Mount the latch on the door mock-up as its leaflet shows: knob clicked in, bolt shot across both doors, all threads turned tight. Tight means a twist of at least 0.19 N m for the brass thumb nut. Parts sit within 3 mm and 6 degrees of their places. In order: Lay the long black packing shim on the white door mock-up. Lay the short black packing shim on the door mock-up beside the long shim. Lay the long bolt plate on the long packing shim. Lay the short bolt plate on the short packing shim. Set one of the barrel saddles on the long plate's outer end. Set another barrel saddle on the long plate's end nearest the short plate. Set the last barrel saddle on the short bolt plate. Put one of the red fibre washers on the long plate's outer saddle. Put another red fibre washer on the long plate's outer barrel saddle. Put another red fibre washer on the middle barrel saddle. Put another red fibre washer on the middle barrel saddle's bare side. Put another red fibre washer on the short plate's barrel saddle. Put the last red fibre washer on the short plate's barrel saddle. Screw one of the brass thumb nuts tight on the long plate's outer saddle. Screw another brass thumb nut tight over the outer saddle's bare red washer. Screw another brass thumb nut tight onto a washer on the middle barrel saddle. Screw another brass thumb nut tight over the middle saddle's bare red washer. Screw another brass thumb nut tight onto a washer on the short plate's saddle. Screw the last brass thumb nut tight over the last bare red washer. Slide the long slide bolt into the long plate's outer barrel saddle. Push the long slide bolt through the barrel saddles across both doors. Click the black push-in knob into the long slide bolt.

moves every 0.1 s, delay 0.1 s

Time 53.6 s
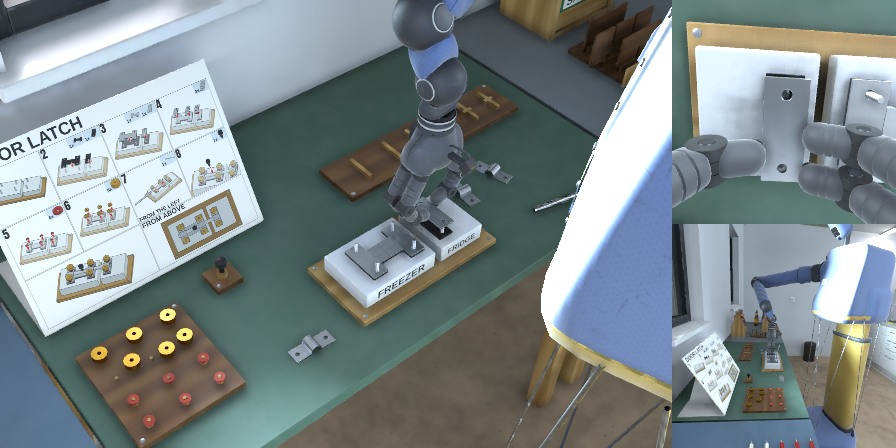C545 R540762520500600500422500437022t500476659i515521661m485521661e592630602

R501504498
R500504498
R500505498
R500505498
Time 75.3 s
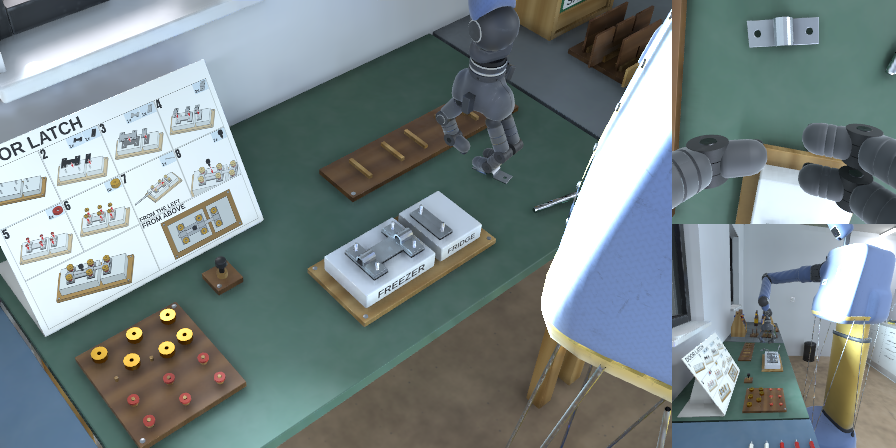C545 R566757551500600500574500433021t500477659i515521660m485521660e642616606

R529521533501495500500
R521525523501495500500
R513526514501496500500e514510496
R506521507500497500500e506511497
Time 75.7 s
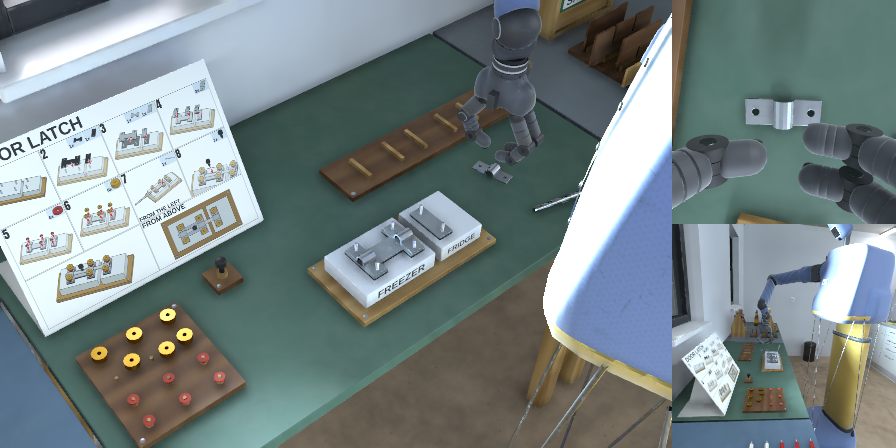C545 R576767562500600500579500438021t500477659i515521660m485521660e654618604

R503515502500498500500
R500507499
hold
R500498499
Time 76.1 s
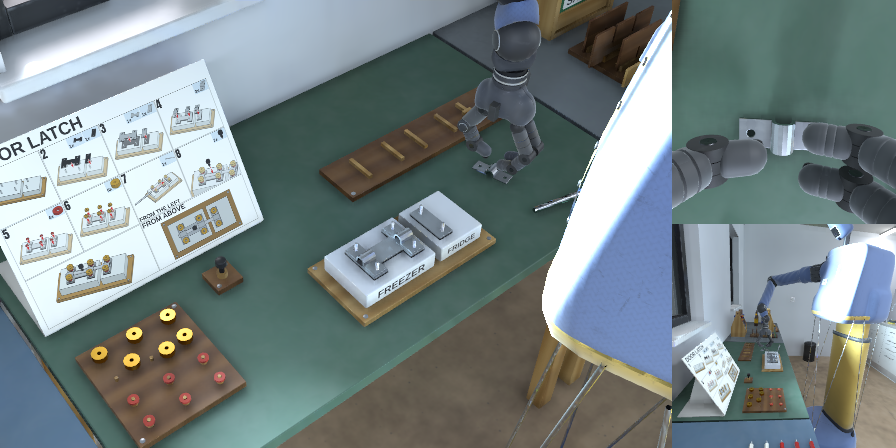C545 R576772563500600500580500440021t500477659i515521660m485521660e654620604

hold
R500499499
R500502498
R500505498
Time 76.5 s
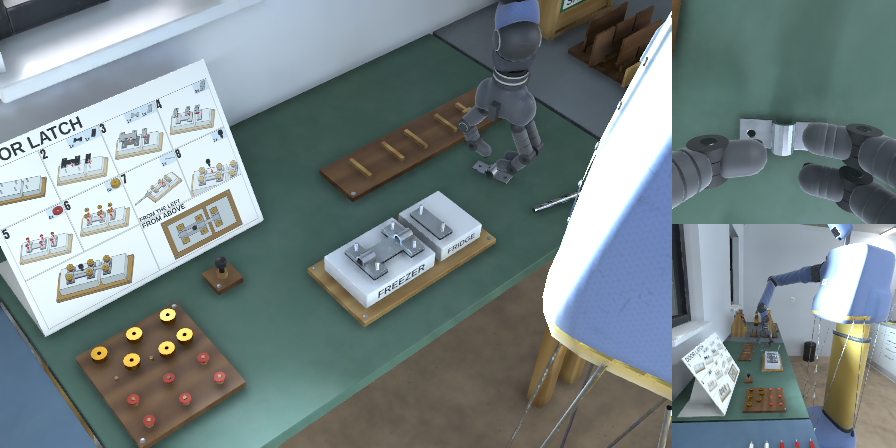C545 R576772563500600500580500440021t500477659i515521660m485521660e653621604

R500507498
R501508498
R501508498
R500507499
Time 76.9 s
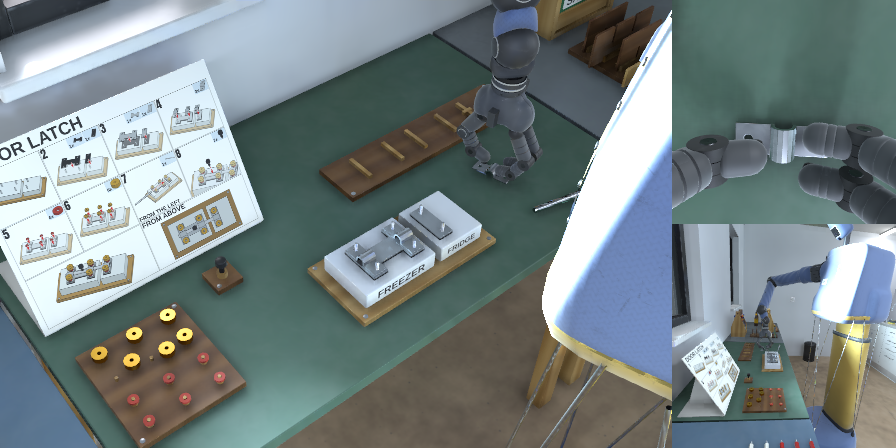C545 R576776563500600500580500440021t500477659i515521660m485521660e652622604

R500504499
R501502499
hold
hold
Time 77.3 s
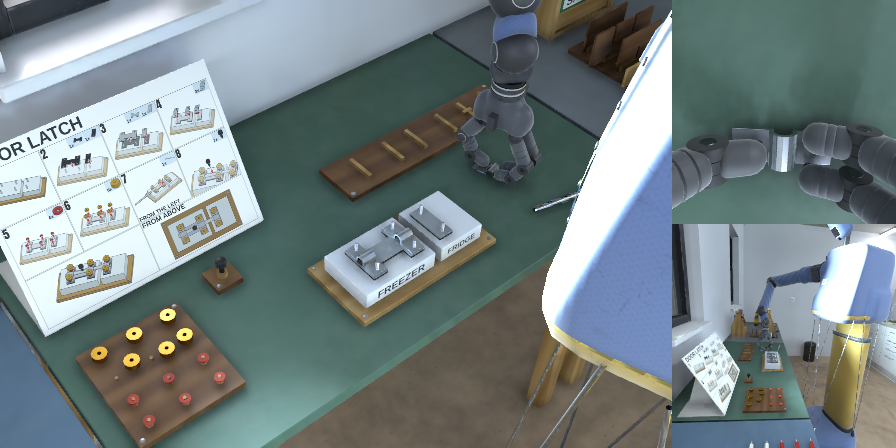C545 R576778563500600500580500440021t500477659i515521660m485521660e651623604

Rt500505500i500496500m500495500
Rt500506500i500495500
Ri500495500m500495500
Rt500504500i500495500m500494500
Rt500503500i500495500m500494500
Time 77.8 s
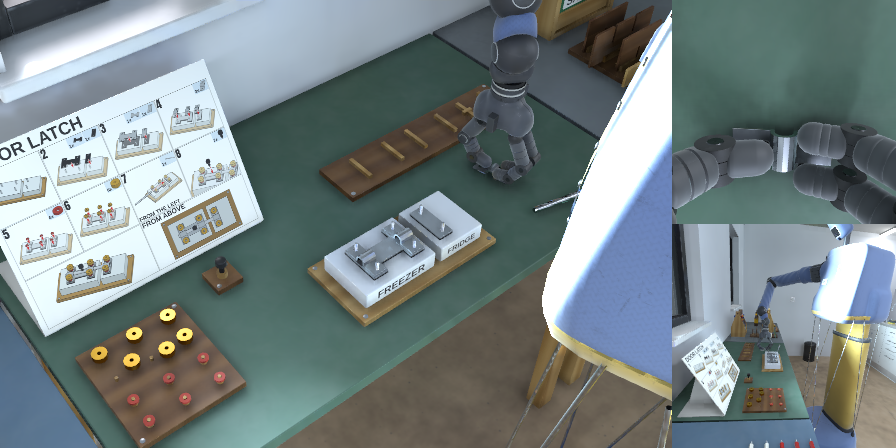C545 R576778563500600500580500440012t500482659i515517660m485517661e651623604

Rt500499499i500499499m500498499
Rt500503497i500497498m500497497
Rt500506496i500496497m500495496
Rt500507496
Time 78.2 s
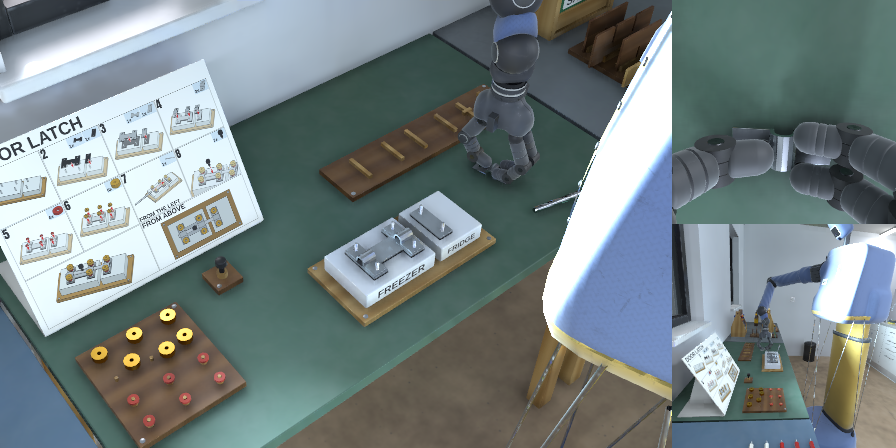C545 R576778563500600500580500440011t500481659i515515660m485515660e651623604

Rt500508496i500494498m500494497
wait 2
R500492499i500494497
R500483498
R500471498
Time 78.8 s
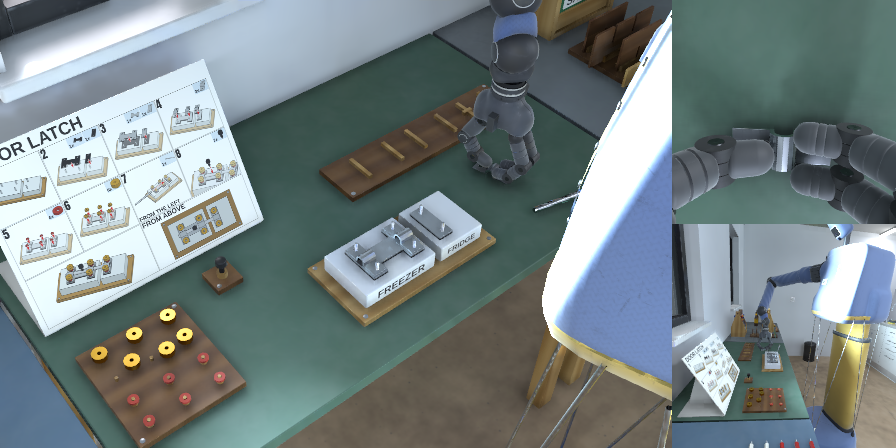C545 R576776563500600500580500440011t500482659i515515660m485515660e653622604

R498462495
R490459486501502500500e501488501
R483461476501503500500e487491504
R475470466500504499500e468498507
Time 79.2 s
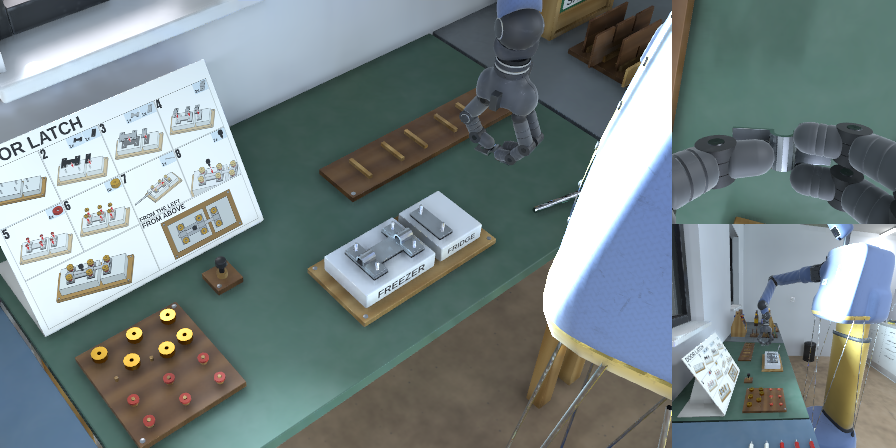C545 R574761559499600500579501438011t500482659i515515660m485515660e653617604

R471480460499505499500e456502508
R469489457500506499500e445506508
R469494456500506500500e442508505
R469498456500506500500
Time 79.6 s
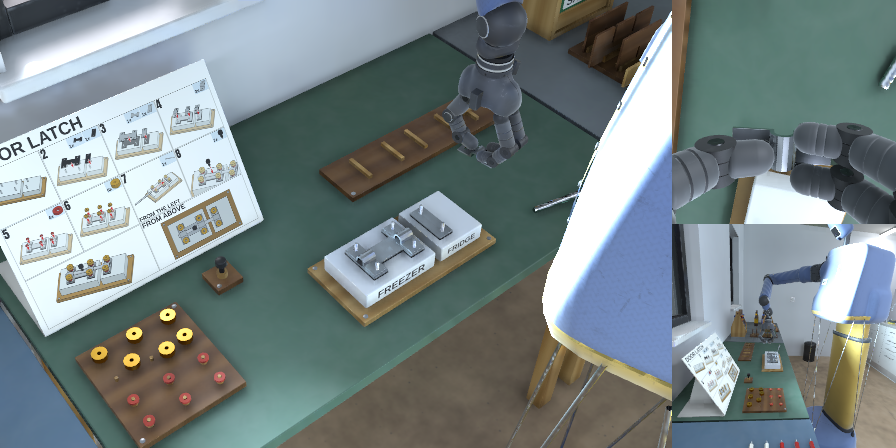C545 R562754543500600500574500432011t500482659i515515660m485515660e630619607

R470499456500506500500
R471501458499506499500
R474503463499505500500e447511492
R478506469500505500500
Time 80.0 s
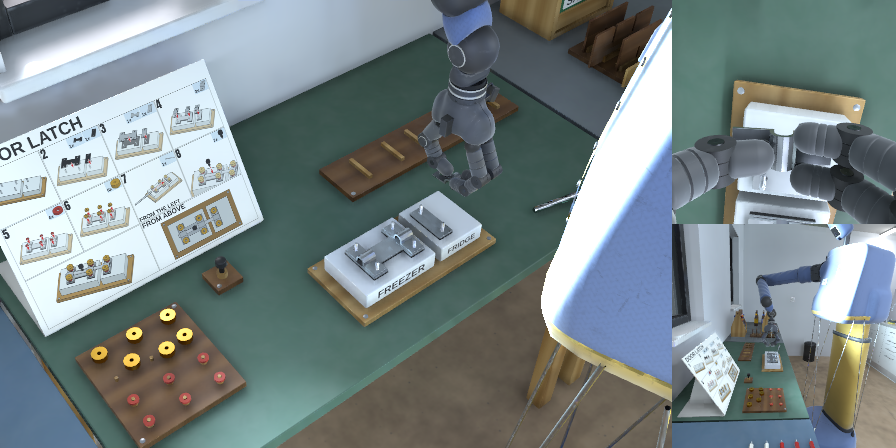C545 R549754526500600500567500426011t500482659i515515660m485515660e604625605

R483507475500505500500
R490509484
R496509493500502501500
hold
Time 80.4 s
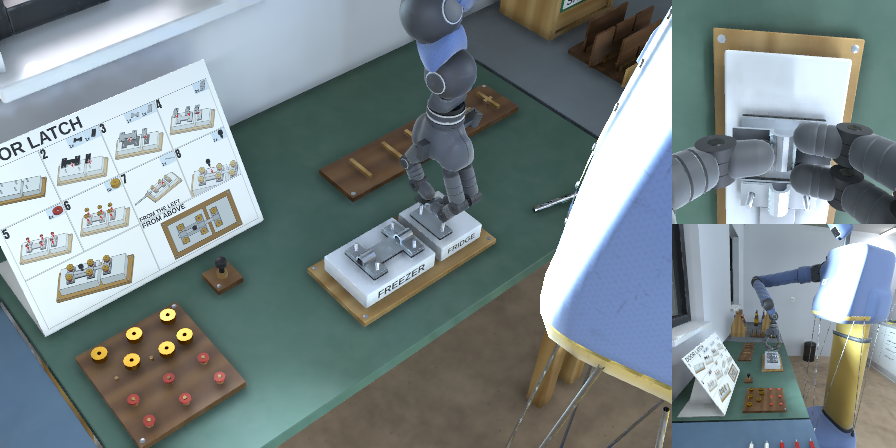C545 R543758518501600500563500422011t500482659i515515660m485515660e593629602

R501500498
hold
R500499498
hold
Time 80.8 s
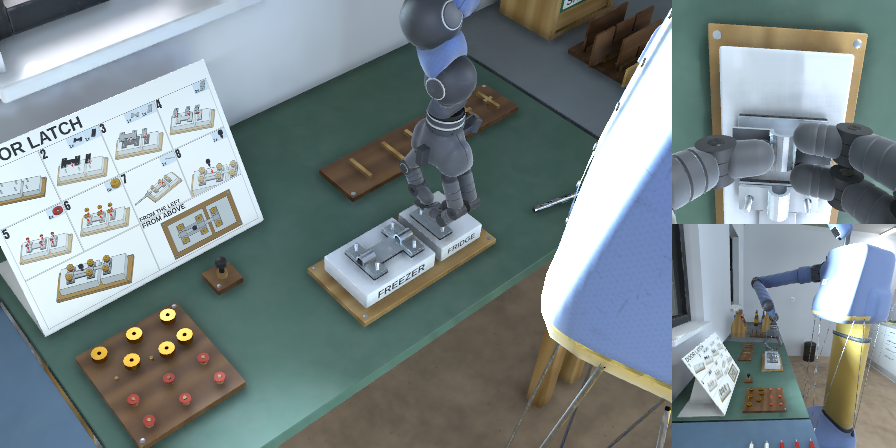C545 R543759518500600500563500422011t500482659i515515660m485515660e593630602

hold
hold
R500500499
R500501499
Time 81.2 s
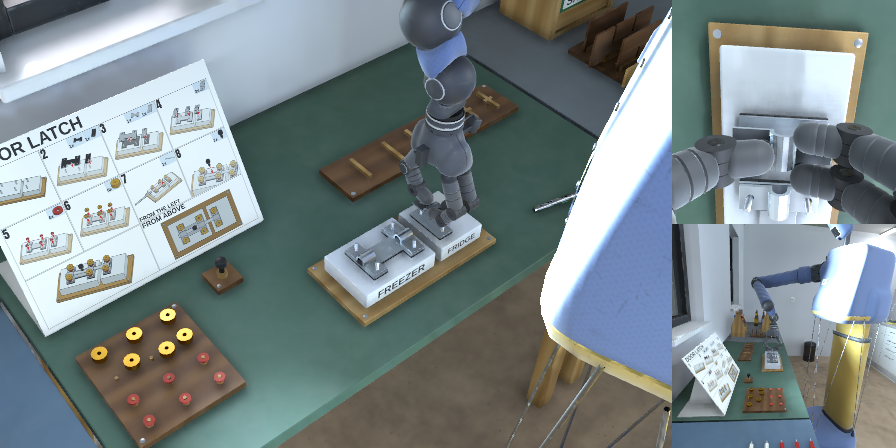C545 R543759518500600500563500422011t500482659i515515660m485515660e593630602

R500502498
R500502498
R501502499
R501502499
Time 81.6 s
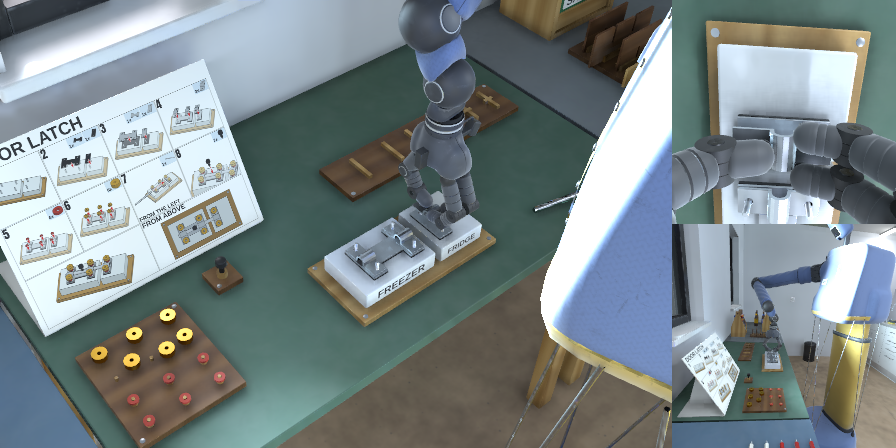C545 R543761518500600500563500422011t500482659i515515660m485515660e593631602

R500502499
R500501499
R500500499
hold
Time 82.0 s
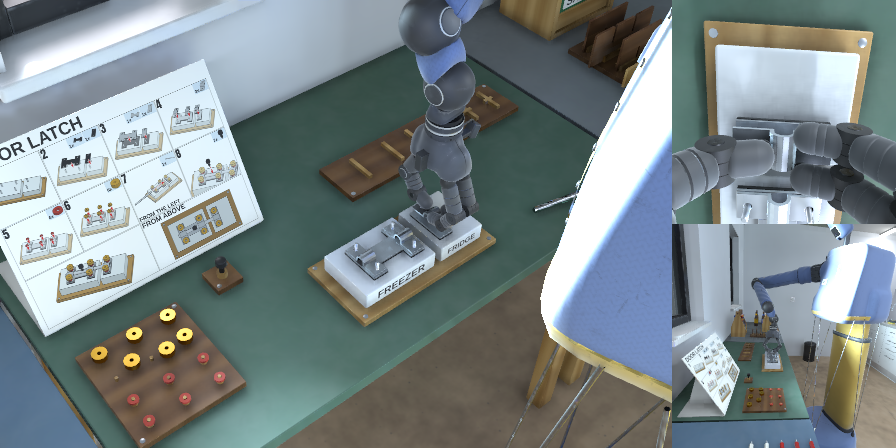C545 R543762518500600500563500422011t500482659i515515660m485515660e593632602

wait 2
Rt500504498i500497498m500497499
Rt500499500i500499500m500499500
Rt500498500i500502500m500502500
Rt500497500i500503500m500503500
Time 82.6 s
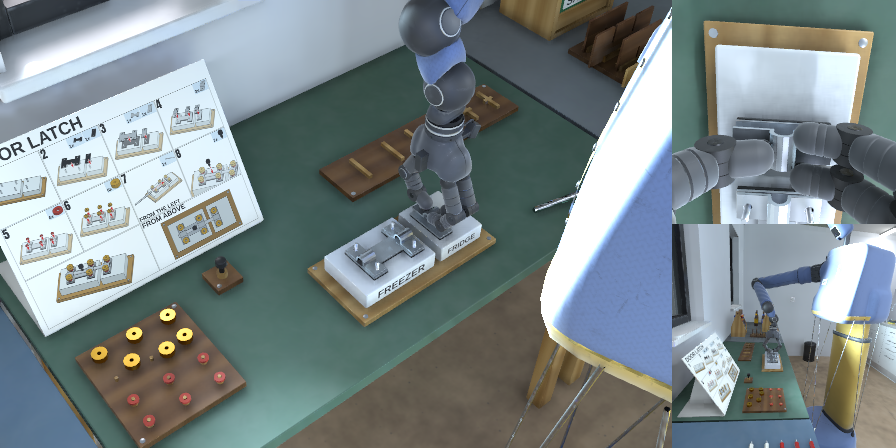C545 R543762518500600500563500422011t500481659i515515660m485515660e593632602

Rt500497500i500505500m500505500
Ri500503500m500503500
hold
hold
hold
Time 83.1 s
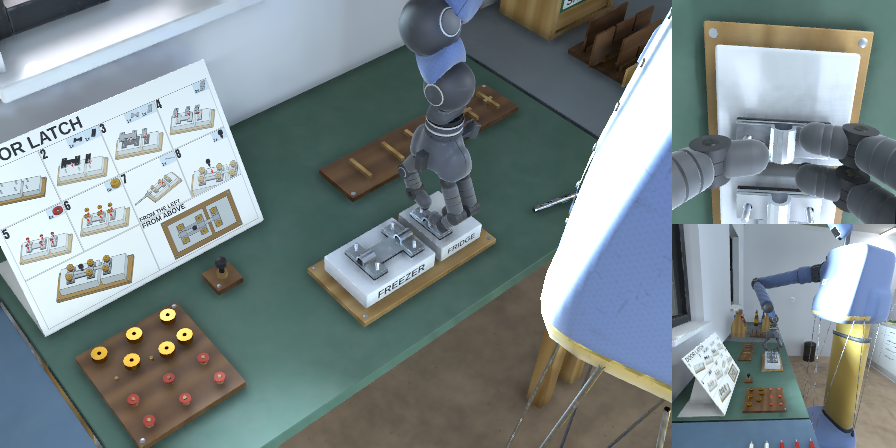C545 R543762518500600500563500422018t500479659i515519660m485519660e593632602

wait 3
R499491497
R496484495
R486483486500497500500e479491496
R476486475500495499500
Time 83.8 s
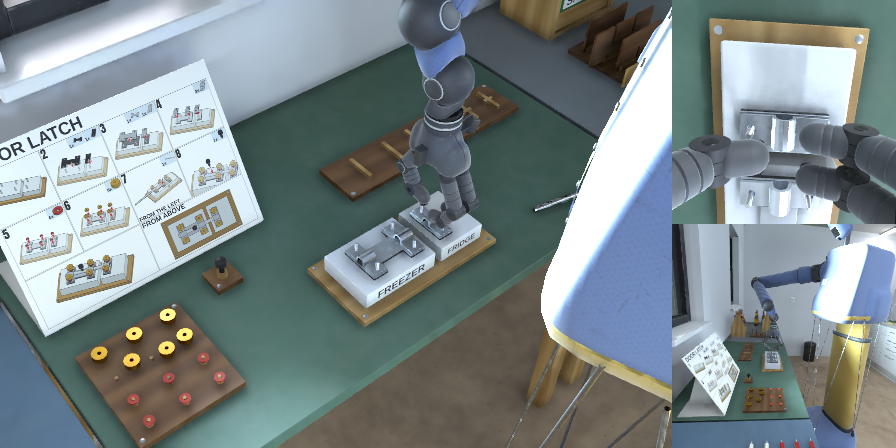C545 R540757515499600500564501423018t500479659i515519660m485519660e589629601

R466490467500492499500t500501500
R461493463500490500500
R461496462500488500500e444502476
R461497462500487500500
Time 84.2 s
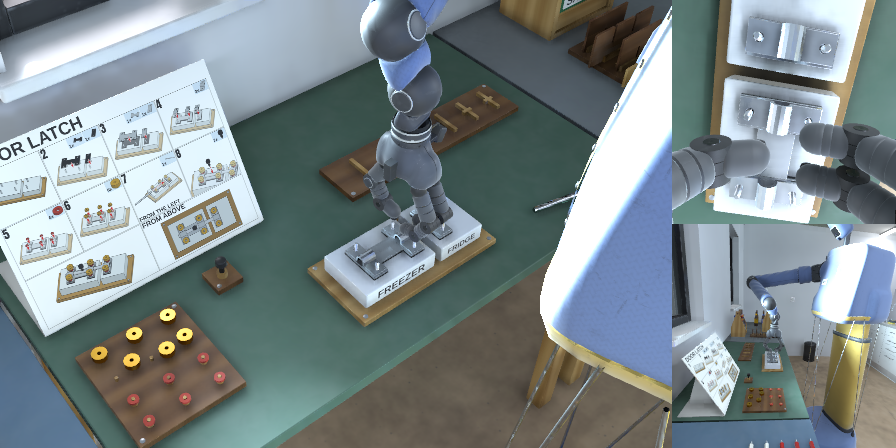C545 R524755501500600500574500433017t500479659i515519660m485519660e564630593

R461498462500487500500
R461498462500487500500
R461499462500487500500e454501469
R460499462500488501500
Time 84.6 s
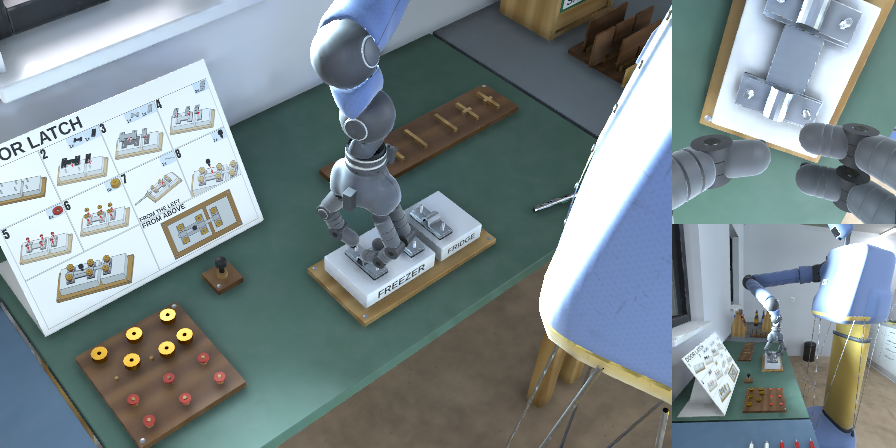C545 R508755486501600500585499448017t500479659i515519660m485519660e542631579

R460498461500488501500
R461498461500487501500e456490464
R460499461500487501500e453479460
R460499463500487501500e459484460
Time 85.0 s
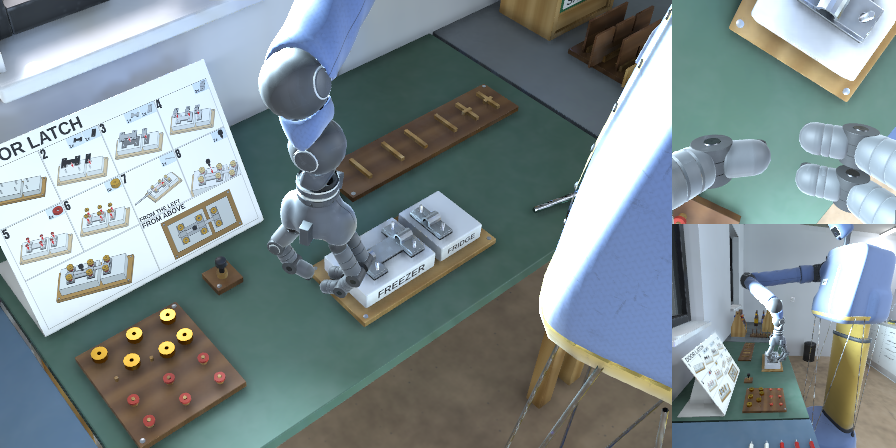C545 R490755470500600500594500465017t500479659i515519660m485519660e522627563

R461499463500487500500
R461501463500487500500
R461504463500488501500
R462508463500488501500
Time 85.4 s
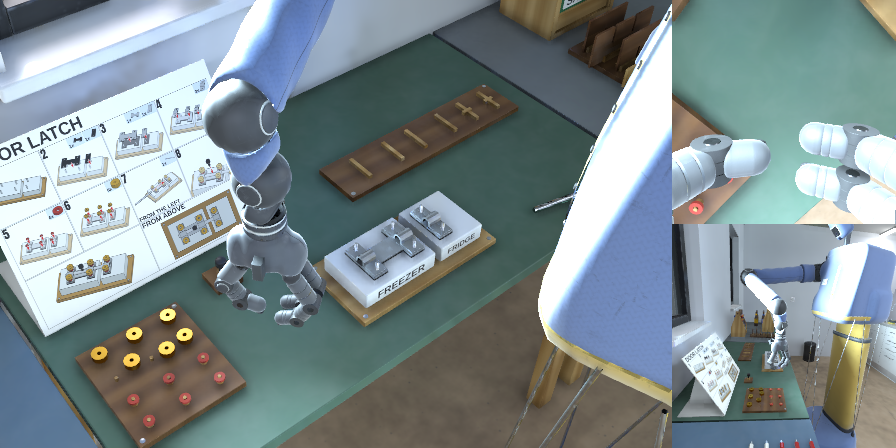C545 R473756455501600501599499483017t500479659i515519660m485519660e508626545

R465513466499487501500
R469518470499487501500
R478521478500489501500e490518475
R487522486500490501500e495519482
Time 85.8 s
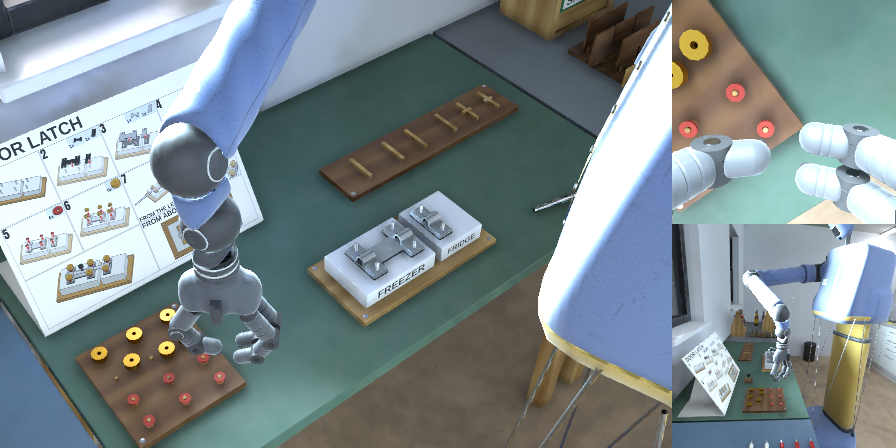C545 R460763443501600500600499501017t500479659i515519660m485519660e500631531

R494519493500493501500e499515491
R498513498500496501500
R500507499500498501500
hold
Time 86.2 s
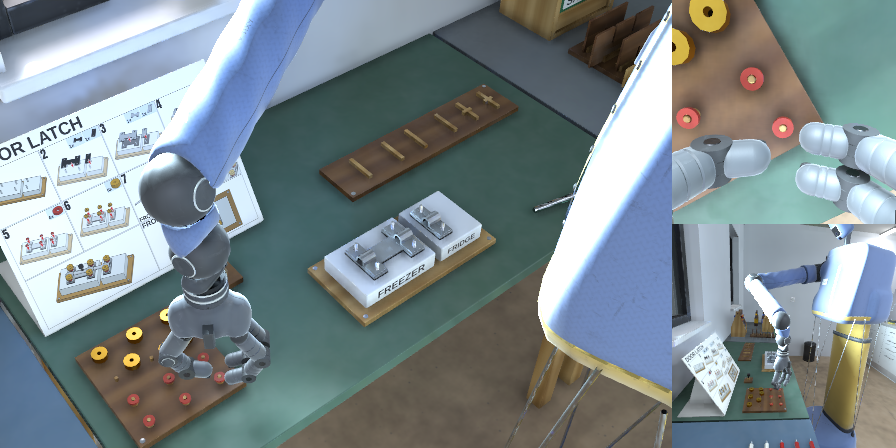C545 R458770441501600500600499509017t500479659i515519660m485519660e500636528

hold
R501499499
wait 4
R501500499
hold
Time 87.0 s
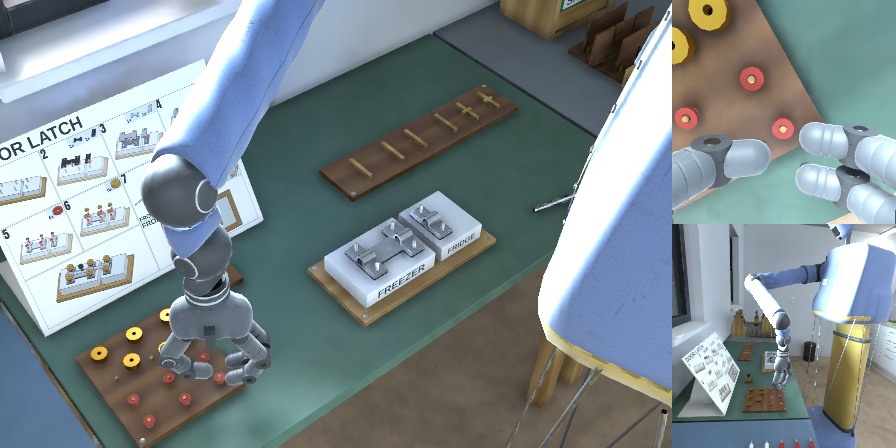C545 R459770441500600500600500509017t500479659i515519660m485519660e500636528

hold
hold
R500501499
R499503500
R499505500
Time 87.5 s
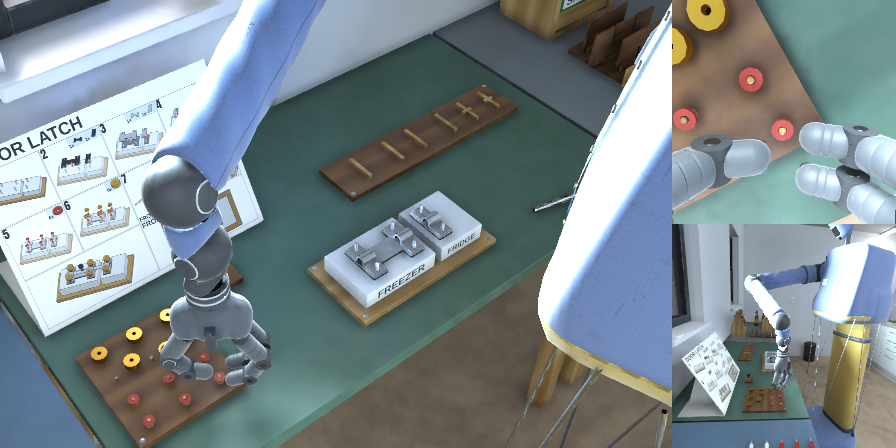C545 R458771441500600500600500509017t500479659i515519660m485519660e500636528

R500506499
R500506499
R500505499
R500503499
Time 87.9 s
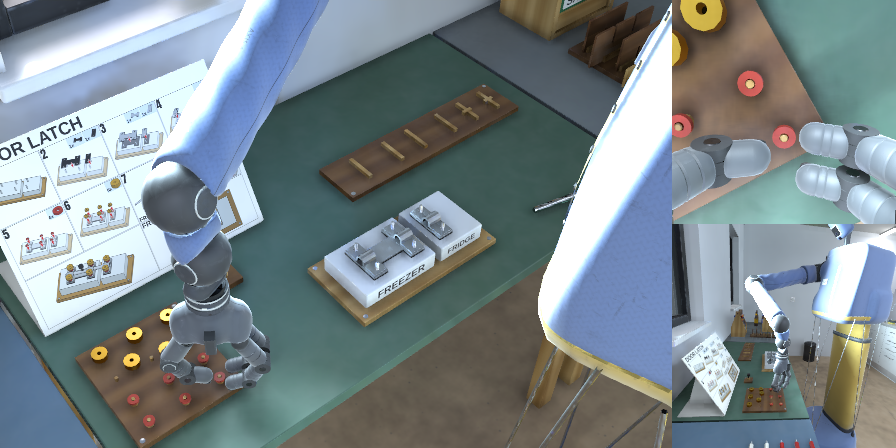C545 R458773442500600500600500509017t500479659i515519660m485519660e500638527

R501502498
hold
hold
Rt500504500i500495500m500495500
Rt500505500
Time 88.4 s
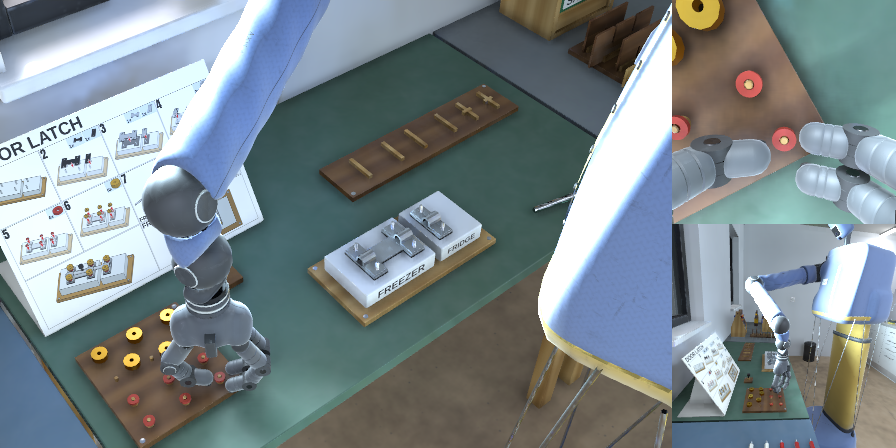C545 R458774441500600500600500509017t500479659i515519660m485519660e500639527

Ri500495500m500495500
Rt500504500i500495500m500494500
Rt500504500i500495500m500495500
Rt500499499i500499499m500495499
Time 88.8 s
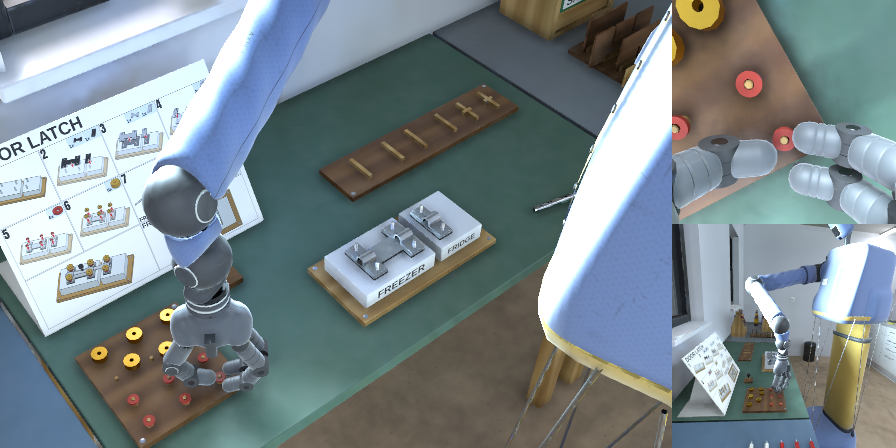C545 R458774441500600500600500509007t500484659i515515661m485513661e500638527

Rt500500499i500498499m500498500
Rt500502498i500496498m500499499
R500499499t500505498i500496498m500498499
Rt500506497i500495497m500498498
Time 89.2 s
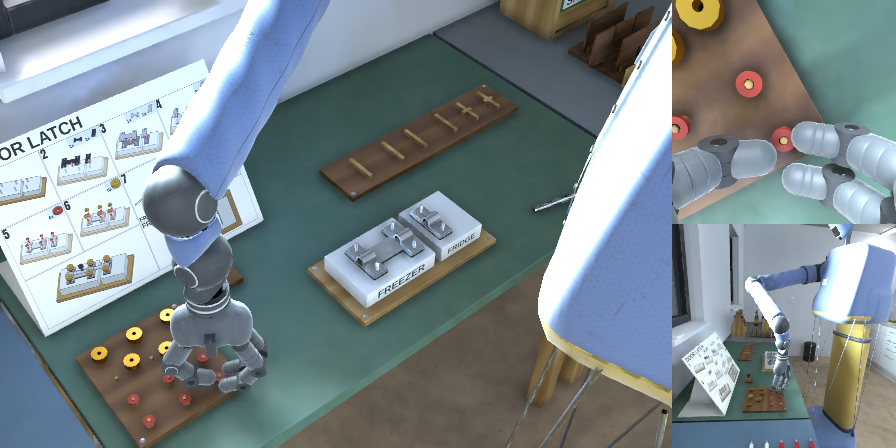C545 R458774441500600500600500509006t500484659i515514661m485510660e500639527

hold
Ri500493497m500498499
hold
hold
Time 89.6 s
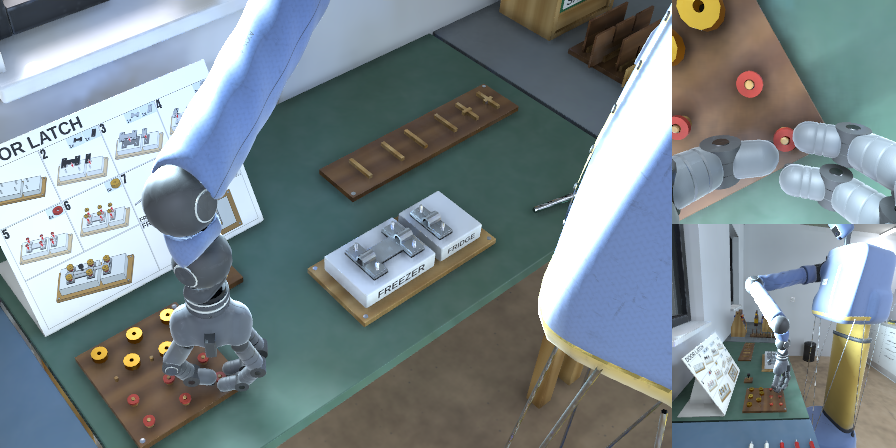C545 R458774441500600500600500509004t500485659i515515662m485508658e500638527

R501491499
R502482500
R506472504500499500500
R513466509500497500500
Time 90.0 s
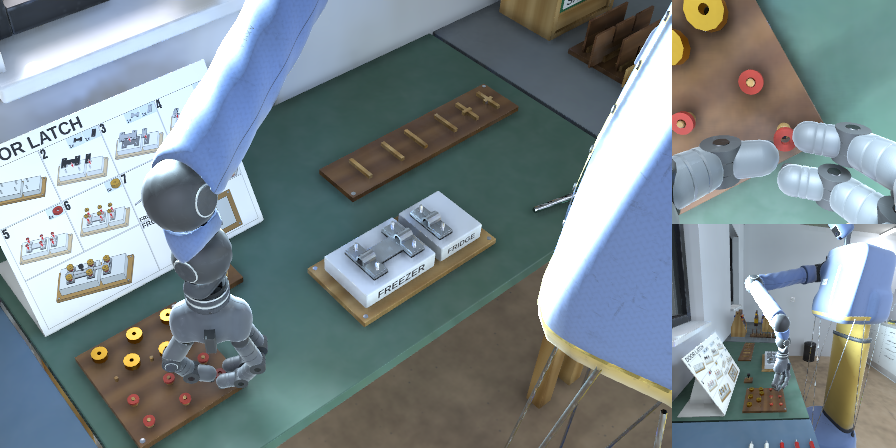C545 R459769442500600500600500509003t500485659i515515662m485507658e501635530

R524467518500494500500
R534473525500492500500
R540482530500490499500e519480537
R542489532501489499500e521485536
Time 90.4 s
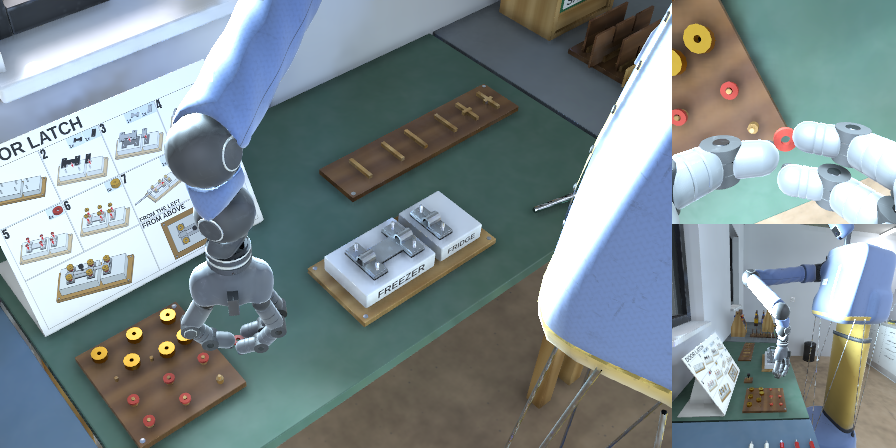C545 R470757450499600500598501518003t500485659i515515662m485507658e507625543

R543494533501489499500e524491536
R543497532500489499500t500504498i500492495e527493537
R544499532500489499500e528492536
R544500532500489500500
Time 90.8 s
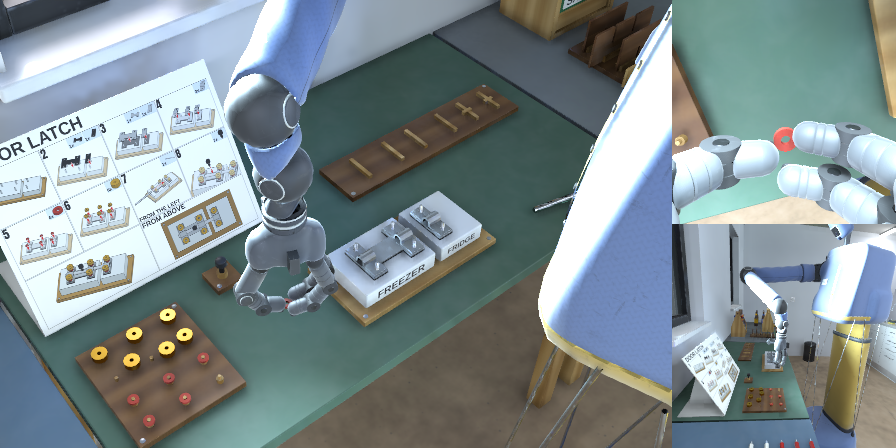C545 R488755464499600500594501534003t500485659i515515662m485507658e517621559

R544501532501489499500
R542501532501489499500
R540502530500489499500
R537503527500489500500
